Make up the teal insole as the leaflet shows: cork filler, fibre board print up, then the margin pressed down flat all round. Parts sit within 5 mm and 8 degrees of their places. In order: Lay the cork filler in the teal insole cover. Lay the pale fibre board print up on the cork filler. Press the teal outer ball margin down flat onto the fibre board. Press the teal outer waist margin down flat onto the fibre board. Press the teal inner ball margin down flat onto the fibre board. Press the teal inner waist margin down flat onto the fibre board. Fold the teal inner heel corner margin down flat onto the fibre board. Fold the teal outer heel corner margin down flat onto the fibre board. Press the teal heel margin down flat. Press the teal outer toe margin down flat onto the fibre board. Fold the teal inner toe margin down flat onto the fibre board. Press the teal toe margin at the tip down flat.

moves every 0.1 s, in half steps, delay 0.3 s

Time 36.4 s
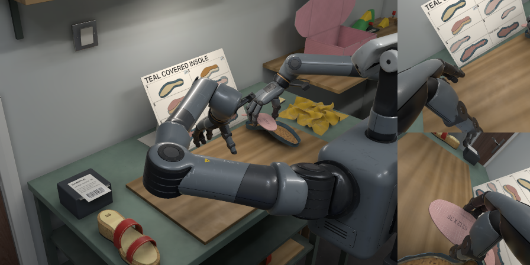C530 R563692614495600502409496459057t516508624i527585625m506579625r485577621e664637585 L519679548525597507564489424096t517513622i529394623m506393625r482393621e486631444

R532502516494476498500 L538500537503514499500
R515500505497488497500 L516498514
L504498501
hold
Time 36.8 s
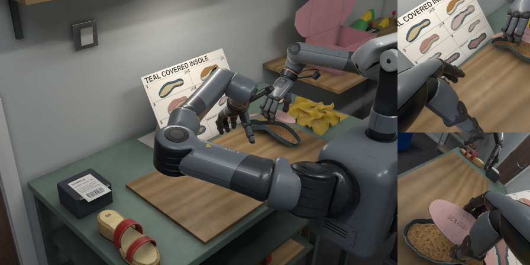C530 R576692622497600496427495432057t516508624i527585625m506579625r485577621e659640587 L536679564526597502548489413096t517513622i529394623m506393625r482393621e489633464

R500502500
R499510502501500498500
R495526502501498496500
R493534502
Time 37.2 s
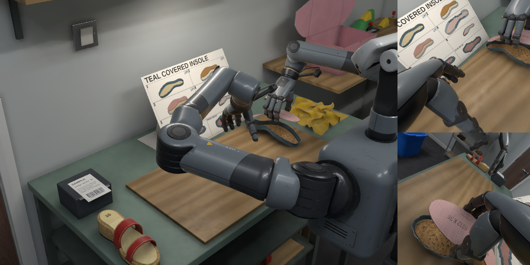C530 R578692622499600494431495428057t516508624i527585625m506579625r485577621e658640587 L538679566526597502545489412096t517513622i529394623m506393625r482393621e490634467

R496532501
R500520500
R502508501500500500500t502506500
hold
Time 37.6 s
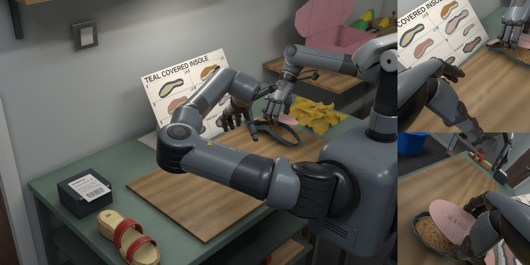C530 R577698623501600495431497427057t516508624i527585625m506579625r485577621e656643588 L538679566526596502545489412096t517513622i529394623m506393625r482393621e490634467

R500500500
hold
Rt500503500i500497500
Rt500501500i500499500
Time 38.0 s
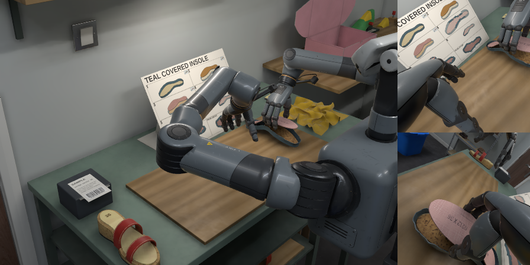C530 R577700623501600495431497427057t517508624i527585625m506579625r485577621e655643588 L538679566526597502545490412096t517513622i529394623m506393625r482393621e490634467

Rt500499500i500501500m500501500r500501500
Rt500499500i500502500m500502500r500502500
Rt500498500i500502500m500503500r500503500
Rt500497500i500503500m500504500r500504500
Rt500492500i501508500m500512500r499512500
Rt500490500i501510500m500515500r499516500
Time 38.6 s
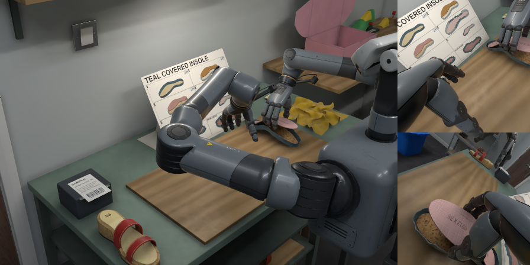C530 R577700623501600495431497427061t517507624i527587624m506580625r485578621e655643588 L538679566526597502545489412096t517513622i529394623m506393625r482393621e490634467

Ri501507500r499514500
Rt500497500i500502500
Ri500499500
Rt500501500
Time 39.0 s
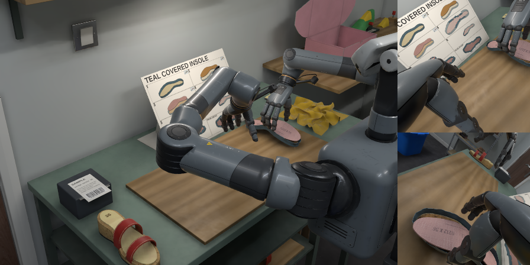C530 R577700623501600495431497427081t517498624i528596625m506593625r483592621e655643588 L538679566526597502545489412096t517513622i529394623m506393625r482393621e490634467

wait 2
R509480503 L511504510501498498500t500496501i500504501m500505500r500505500
R518464504498504499500 L524510522501498496500t500490502i499510501m500510500r501510500
R521472508491522495500 L536516535504496495500t500490503i500505502m500503501r501506500
R520490509486542493500 L544518542505494493500t500496501i500502500m500501500r500501500e521504546
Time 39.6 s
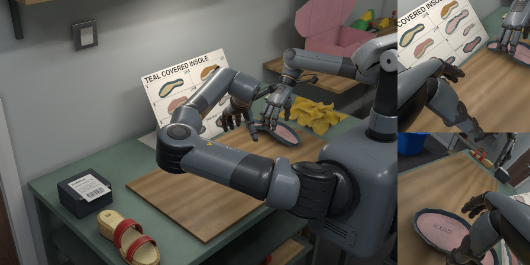C530 R577700623501600495431497427083t517497624i528596625m506597625r483597621e655643588 L538679566526597502545489412096t517513622i529394623m506393625r482393621e490634467

R522498510482552491500 L547520545505494493500t500498500i500501500m500500499r500502500
R524498509483552489500 L547520545505494493500t500485501i499510501m500506499
R528498510483552489500e531476486 L547520545505494491500t501469501i499515501m500510500
R530498511482552491500 L547520545507494492500t500503499i501495498m500503501
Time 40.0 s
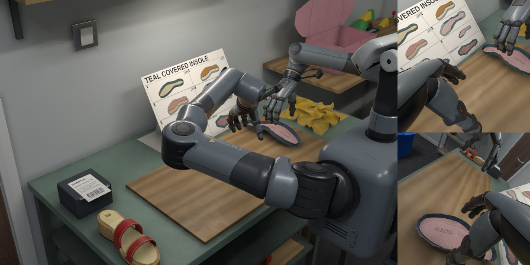C530 R581695624503599487418495444083t517497624i528596625m506597625r483597621e661640586 L546682575530595505548489413087t517504624i528401626m506399625r483400621e495635477

R530498511482552491500 L547520545505496491500i501489496m500499500r500501500
R533502510482550491500 L547520545505496491500i501486496m500497500
R534502512483550489500 L547520545505494491500
R534500512483552489500 L549520546507494492500i500499499
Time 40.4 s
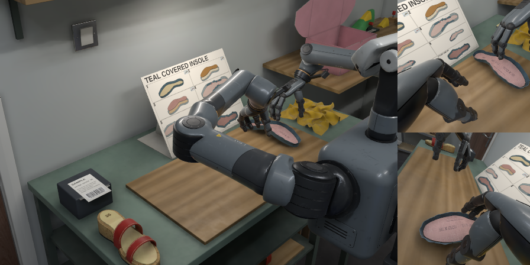C530 R587694626502597474403496476083t517497624i528596625m506597625r483597621e667637583 L556686584535593509551489414057t517484626i527417628m506406625r483403621e499638484

R534500510482552491500 L547520545507494492500
R533500510484550492500 L546520542505494493500
R527502508488540491500 L538516535504496495500
R519502507491528495500 L527510525504496495500
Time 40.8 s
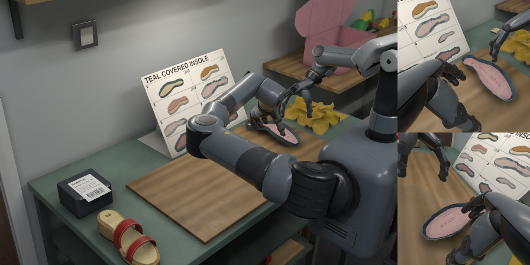C530 R593694628497592461401502514083t517497624i528596625m506597625r483597621e674633579 L566691594540590514553489416083t517503624i528403625m506404625r483403621e507642494

R509500503494514498500 L512504513
R502498501498504499500
L500500500502500501500
hold
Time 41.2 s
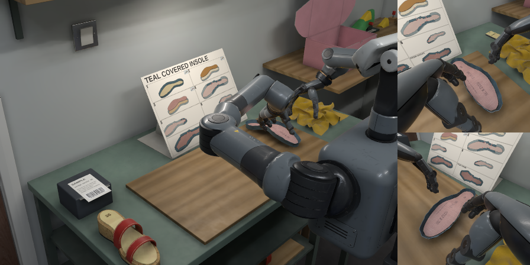C530 R599694630488588455410510543083t517497624i528596625m506597625r483597621e679629575 L575694602544588517555489417083t517503624i528404625m506404625r483403621e515644500

hold
hold
Rt517507502i501508498m500504500
Rt546535495i502521493m500514499r499509499
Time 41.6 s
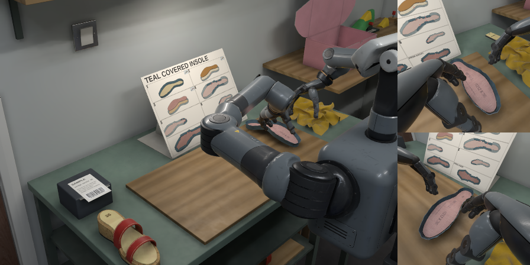C530 R599694630488588454411511544083t517497624i528596625m506597625r483597621e679629575 L575694602544588518556490417083t517503624i528404625m506404625r483403621e515644500

Rt557562479i504533484m500534494r498520495
Rt539581460i504536476m500543485r496537484
Rt500576455i503526479m500535482r497534481
Rm500518487r497525483
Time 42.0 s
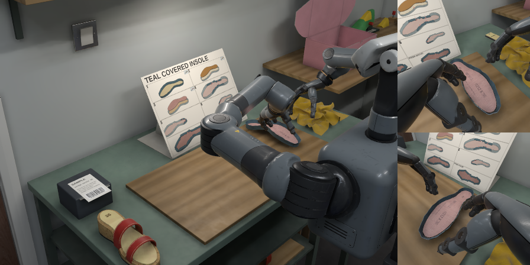C530 R599694630488588454411511544073t561525620i530616618m506613624r482606620e679629575 L575694602544588518556490417083t517503624i528404625m506404625r483403621e515644500

Rt483522487i500503497m500510491r499508494
Rt490505499i499496504m500497503r500499501
Rt493495508i499490510m500456520r502476515
Rt489487515i497478517m500405504r507424512
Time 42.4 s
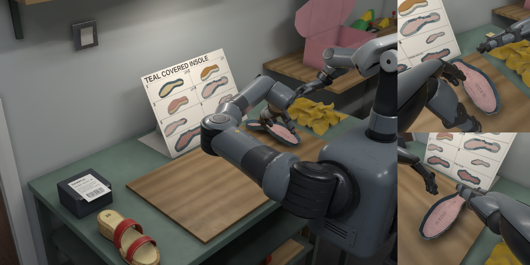C530 R599694630488588454411511544030t566598577i533642598m506647607r479641601e679629575 L575694602544588518556490417083t517503624i528404625m506404625r483403621e515644500

Rt481481516i497475517m500401458r508402474
Rt480484511m500438440r506426447
Rt485491503i499490505r502470449
Rt493494502i499495502
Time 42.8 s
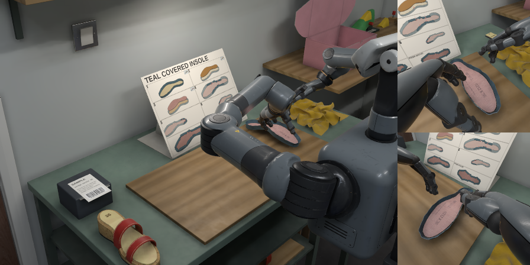C530 R599694630488588454411511544000t555592587i531626612m506578622r484589620e679629575 L575694602544588518556490417083t517503624i528404625m506404625r483403621e515644500

Rt497496502m500500495
Rt498497502r500501495 Li500499500
Lt517493502i501492498m500496500r500499500
Rt499500499 Lt546465495i502479492m500486499r499491499
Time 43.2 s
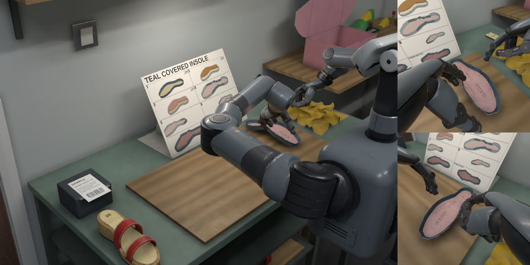C530 R599694630488588454411511544000t537579594i530611620m506540566r487537564e679629575 L575694602544588518555490417083t517503624i528404625m506404625r483403621e515644500

Rt500500499 Lt557438479i504468484m500466494r498474493
Lt539419460i504464476m500457485r497467487
Lt500424455i503474480m500464482r496465480
Li502486487m500481487r498478484
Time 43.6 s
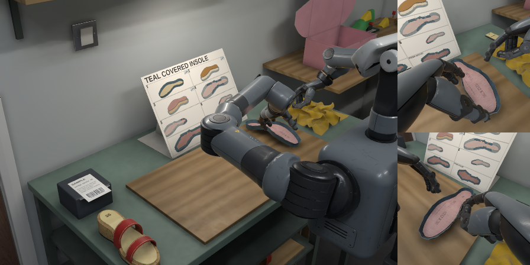C530 R599694630488588454411511544000t535577595i530610620m506540564r487538560e679629575 L575694602544588518556490417078t549486624i530390620m506394625r482398621e515644500

Lt484479487i500496496m500490491r499492493
Lt490495499i500503503m500504503r500502501
Lt493506509i498514513m500550520r502524515
Lt488513515i498520517m500598501r507575512
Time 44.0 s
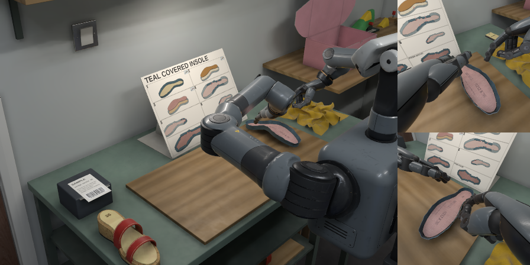C530 R599694630488588454411511544000t535577594i530610620m506540564r487538559e679629575 L575694602544588518556490417030t566402577i533358598m506353607r479359601e515644500

Lt480519516i497522516m500596460r508598474
Lt480514510i498515509m500559443r505574443
Lt485511505i499511505
Li499507503m500502487
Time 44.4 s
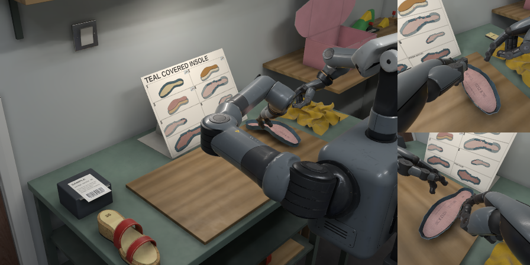C530 R599694630488588454411511544000t535577594i530610620m506540564r487538559e679629575 L575694602544588518556490417000t554408587i531374612m506426621r484411620e515644500

Lm500500493r500499493
R499502497 L500502500t499501499m500499495
R499510497 L508516507t499501501
R501520498 L517532517t499500500
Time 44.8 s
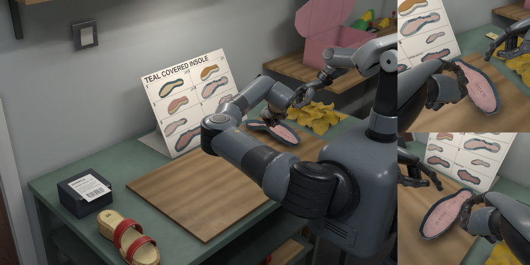C530 R599694630488588454411511544000t535577594i530610620m506540564r487538559e679629575 L575694602544588518556490417000t536422594i530389620m506461569r487463560e515644500

R502526501 L522542521
R502530501 L520544520
R502530501 L511540510
R499528497 L503532503
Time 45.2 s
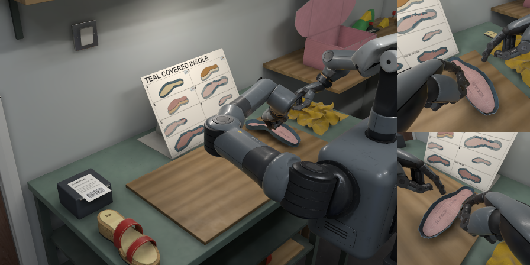C530 R599697630488588454411511544000t535577594i530610620m506540564r487538559e679629575 L577699605544588518555490417000t535423595i530390620m506460565r487462559e517646502

R488514481 L498522499
R479502465 L498514499
R482506472 L498514499i500501501
R489516490
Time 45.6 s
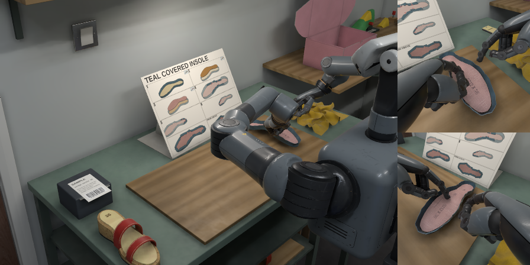C530 R599703630488588454411511544000t535577594i530610620m506540564r487538559e678631576 L580706607544588519555490417000t535423595i530389620m506460565r487462559e522650504

R494514500i500499501 Li500503501
Ri500499501 Li500503501
R500508500
Ri500499500 L500510500i500504502
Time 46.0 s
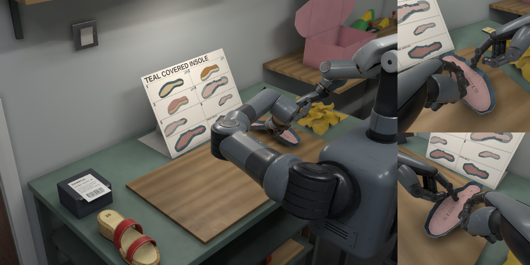C530 R596704625487588455411510544000t535577594i530610620m506540564r487538559e679630575 L580707607543588520555492417000t535423595i530388620m506460565r487462559e521650504

R499506502 Li499505502
R499498502
R498490506i500499501
R485488531499500497500 L500512500i499506502
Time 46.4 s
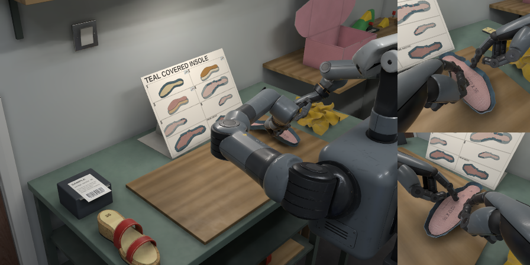C530 R596704625486588455411509545000t535577594i530610620m506540564r487538559e679630575 L580707607543588521556492417000t535423595i530387620m506460565r487462559e521650504

R469496557
R454514568e444544543 Li499507502
R448526560i500501500e439540539
R453516519
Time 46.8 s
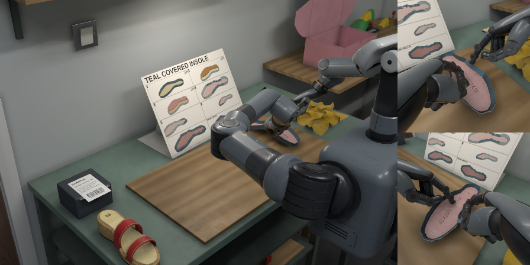C530 R594702629488588454411510544000t535577594i529609621m506540564r487538559e677632576 L579707607543588521556492417000t535423595i530388620m506460565r487462559e521650504

R465504479 Li499507503
R482506472i500499500
R497514484i500500499
R501514496 Li499508503
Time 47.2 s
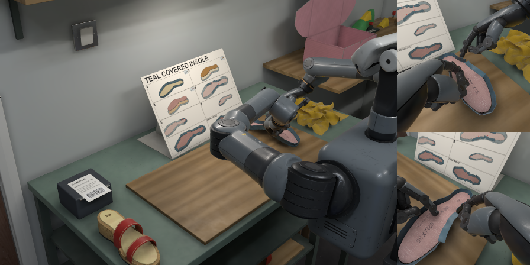C530 R583705635488588454411511544000t535577594i530610621m506540564r487538559e667639583 L579707607543588521556493417000t535423595i530389620m506460565r487462559e521650504

L501510498
R499494502i500499501 L501496498
R503484497i500498501 L497482497
R515478476 L485474488i499505501
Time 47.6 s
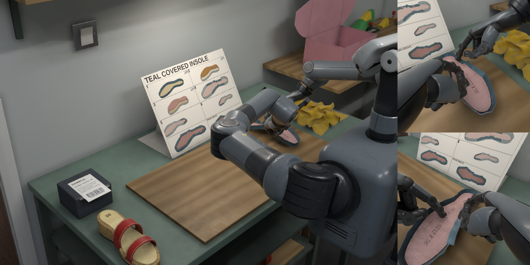C530 R583707633487588454411510544000t535577594i530611620m506540564r487538559e668639583 L579707607543588521556493417000t535423595i530389620m506460565r487462559e521650504

R528476453i500499500 L470476476i500497499
R535482440 L468486471i501494498
R534494442 L470498476
R523512466 L473512481
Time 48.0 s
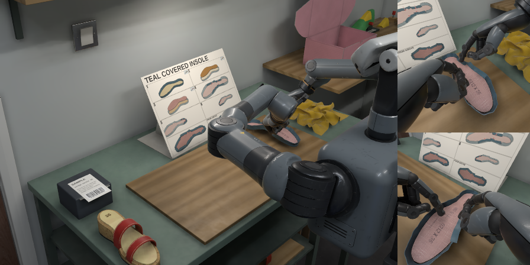C530 R585704630488588454411511544000t535577594i529609621m506540564r487538559e671636581 L577703606544588519556490417000t535423595i529397623m506460565r487462559e520649503

R510526489 L479520488
R501524498 L507514505
R501516498 L531504520
L528506521
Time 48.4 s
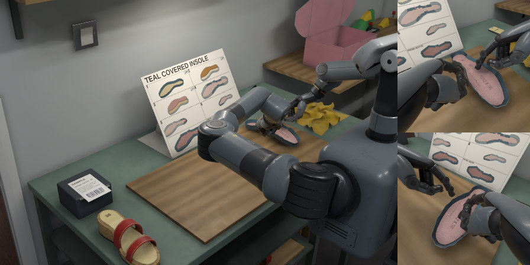C530 R591704620488588454411511545000t535577594i529610621m506540564r487538559e679630575 L571704600544588519556490417000t535423595i529391621m506460565r487462559e513648499

L512516513
L500514506
hold
Ri500497502
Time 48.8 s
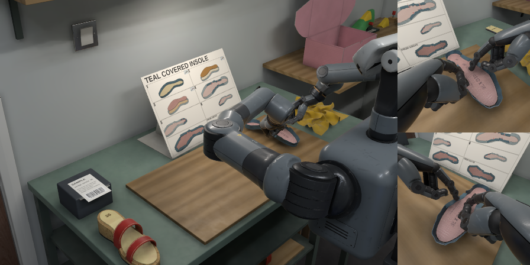C530 R591705620486588455411509544000t535577594i530612619m506540564r487538559e679630575 L576705603544588518555490417000t535423595i529390621m506460565r487462559e516649501

Li500499499
Ri500496502
Ri500497501 L497498503
Ri500496501 L492488504
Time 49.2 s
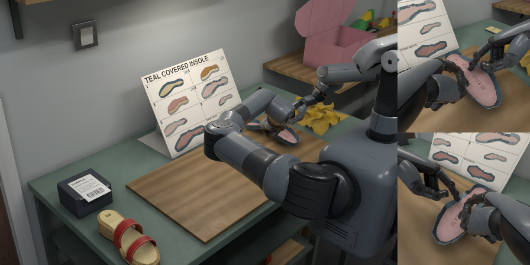C530 R591705620486588455411508545000t535577594i530612620m506540564r487538559e679630575 L576706603543588520556491417000t535423595i529390621m506460565r487462559e517649501

L467490514
L442500524
Ri500496502 L429514536i500500501
L437522545
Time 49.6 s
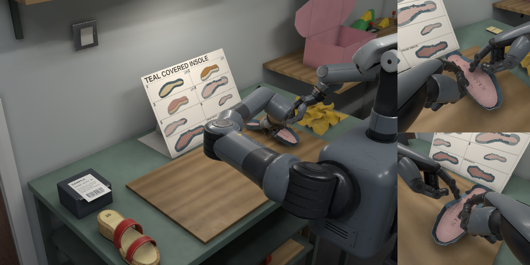C530 R591705620486588455411508544000t535577594i530611620m506540564r487538559e679630575 L573704604544588519556490417000t535423595i530390620m506460565r487462559e516649501

Ri500496502 L476514549
L516504542i500501500
L526506527
Ri500497501 L516516510
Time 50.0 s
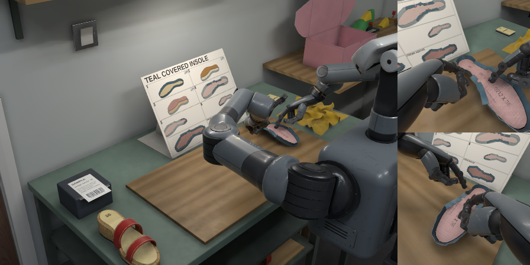C530 R591705620486588455411508545000t535577594i530610621m506540564r487538559e679630575 L561707611544588518555489417000t535422595i530389621m506460565r487462559e517652501

Ri500496501 L504514501
R500512500 L500504500
L500492500
L495484502
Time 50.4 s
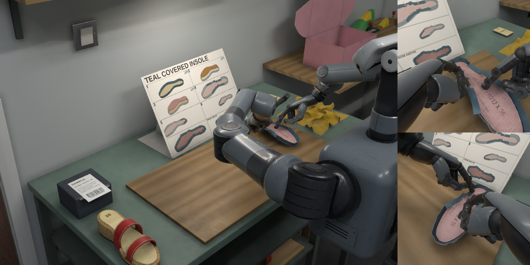C530 R591705620486588455411508545000t535577594i530611621m506540564r487538559e679630575 L565709616544588518555490417000t535422595i530390620m506460565r487462559e523653505

L465488508
Ri500495501 L433500514
L427520520
L449532524
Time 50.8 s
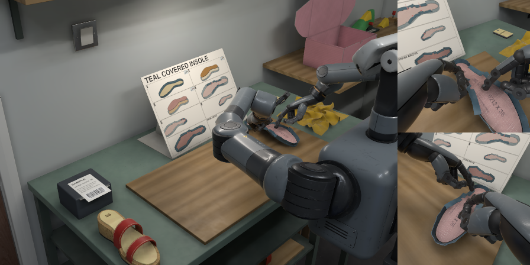C530 R591705620485588455411508544000t535577594i530611620m506540564r487538559e679630575 L563706616544588518555490417000t535422595i530390621m506460565r487462559e522652504

Ri499494502 L494520528
L528506527
L531506520
L514516507
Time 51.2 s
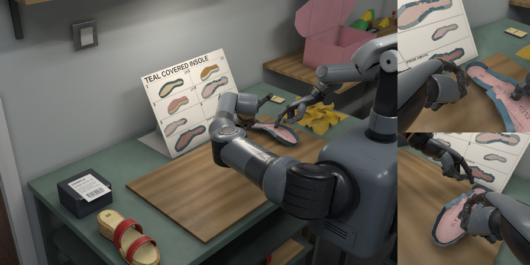C530 R591705620486588455411508545000t535577594i530610620m506540564r487538559e679630575 L551710620544588518555489417000t535422595i530390621m506460565r487462559e523656504

Ri499494503 L501514503
Ri499493503
Ri499494503
hold
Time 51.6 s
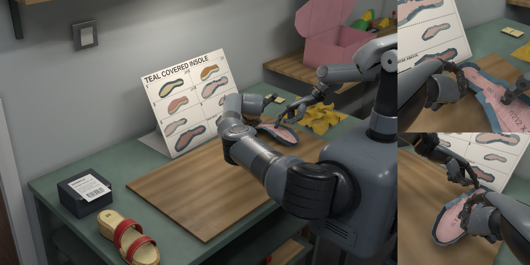C530 R591705620486588455411508544000t535577594i530610620m506540564r487538559e679630575 L557712623544588519555490417000t535422595i530390621m506460565r487462559e529656507

hold
Ri499495502 L499508502
R503510499i499494502
R500496500 L500496500
R498484506 L505482498
R491482531i500498500 L531472486
R484488556i500504498 L559470468
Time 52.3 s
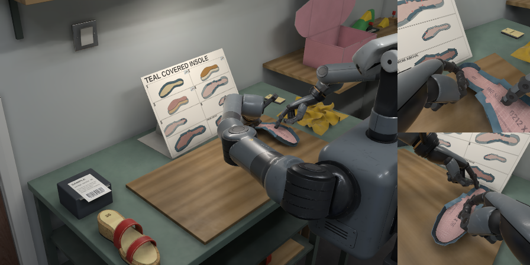C530 R591705620486588455411508545000t535577594i530611621m506540564r487538559e679630575 L557712623544588519556491417000t535422595i529390621m506460565r487462559e529657507

R476500566 L570478455e474482488
R469510567i500504499 L567484452
R462516563e440534536 L562488448
R459518560 L555492448
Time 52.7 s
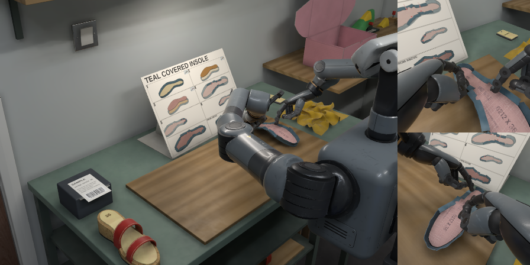C530 R589702626487588454411511544000t535577594i529606622m506540564r487538559e676633578 L563707620544588519556490417000t535422595i530390621m506460565r487462559e526653506

R453524557 L535506464
R450530550 L514522484
R457520512 L503524497
R472506473 L501516498
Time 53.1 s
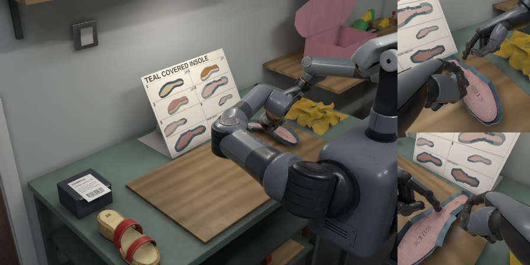C530 R582705640488588453411511544000t535577594i530610621m506540564r487538559e663641585 L576704609544588519556490418000t535422594i530390621m506460565r487462559e522649504

R490506469
R499516485i500501499
R501516498 L497512501i500505502
R499508502
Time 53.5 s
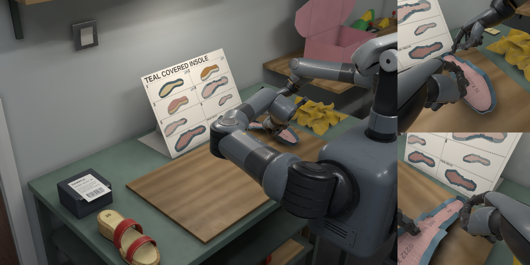C530 R573709643488588453411511544000t535577594i529610621m506540564r487538559e654646588 L579707607544588520555491417000t535422595i530388620m506460565r487462559e521650504

R499496502i500499500 Li499506502
R494486504i500499501 Li499507503
R472478513 Li499507503
R448480519 Li499507503
